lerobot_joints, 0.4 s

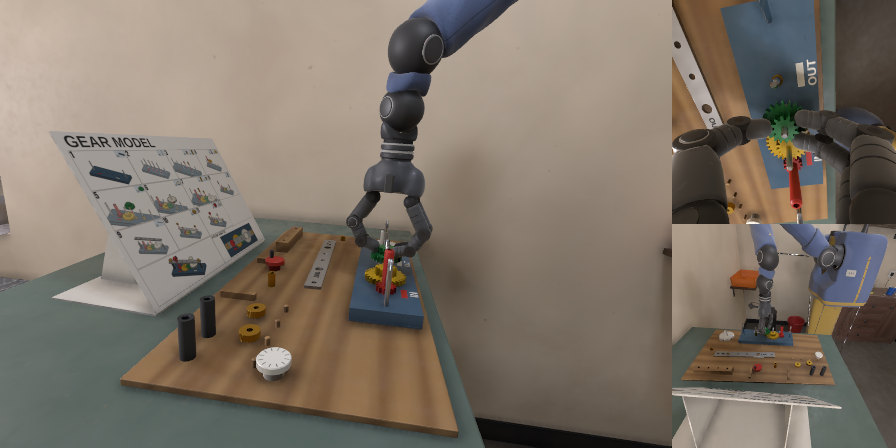R joints -7 123 -25 124 -45 11 -39, 459 -645 74, 1 0 -100, -95 30 -1, 25, tips 0 -26 159, 15 22 160, -15 22 160. Torso joints 603. Base. Camera 543 -32 272, 3 -97 -24, -100 -4 6
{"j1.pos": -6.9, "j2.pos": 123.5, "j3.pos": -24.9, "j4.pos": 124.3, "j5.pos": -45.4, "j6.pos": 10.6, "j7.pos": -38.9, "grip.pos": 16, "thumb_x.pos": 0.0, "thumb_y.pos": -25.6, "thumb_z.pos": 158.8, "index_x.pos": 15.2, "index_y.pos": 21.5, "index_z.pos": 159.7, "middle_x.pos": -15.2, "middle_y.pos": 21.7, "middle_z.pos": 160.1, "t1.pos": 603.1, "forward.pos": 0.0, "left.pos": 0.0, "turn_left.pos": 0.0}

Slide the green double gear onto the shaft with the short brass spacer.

{"j1.pos": -7.7, "j2.pos": 122.7, "j3.pos": -24.7, "j4.pos": 124.2, "j5.pos": -45.3, "j6.pos": 9.6, "j7.pos": -39.0, "grip.pos": 6, "thumb_x.pos": 0.0, "thumb_y.pos": -22.5, "thumb_z.pos": 157.6, "index_x.pos": 15.2, "index_y.pos": 17.9, "index_z.pos": 158.1, "middle_x.pos": -15.2, "middle_y.pos": 19.9, "middle_z.pos": 158.8, "t1.pos": 603.1, "forward.pos": 0.1, "left.pos": 0.2, "turn_left.pos": 0.0}
